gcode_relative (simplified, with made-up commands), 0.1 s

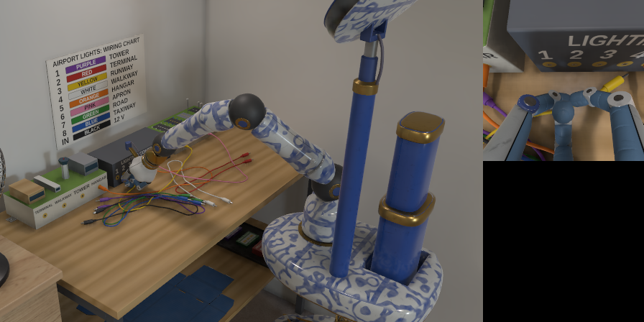R 679 192 9, 62 1 -78, -40 -86 -32, 10, tips 0 4 137, 9 12 135, 18 -10 96. Base. Camera -513 1339 960, 49 -74 -46, -82 -57 4

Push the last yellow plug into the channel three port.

G91 G1 X-10.8 Y-6.1 Z0.4 A0.0 B1.8 C0.0 S9.2
M100 (index) 0.6 -1.2 0.1
